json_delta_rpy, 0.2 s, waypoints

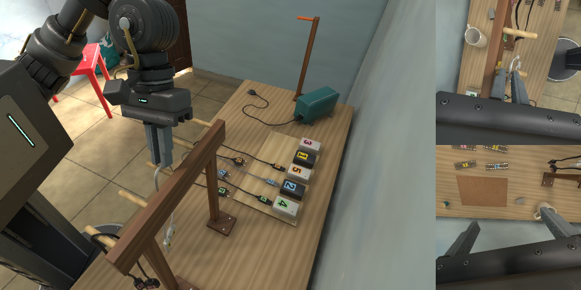R 514 -321 396, 0 0 -100, 0 100 0, 110. L 503 25 363, 7 -37 -93, -95 27 -18, 11. Camera 667 -227 688, -17 67 -72, 98 21 -3

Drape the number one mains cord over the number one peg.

{"right": {"position": {"x": 0.0, "y": 0.4, "z": 0.1}}, "left": {"position": {"x": -0.1, "y": 0.3, "z": 0.2}, "grip": 0.12}}
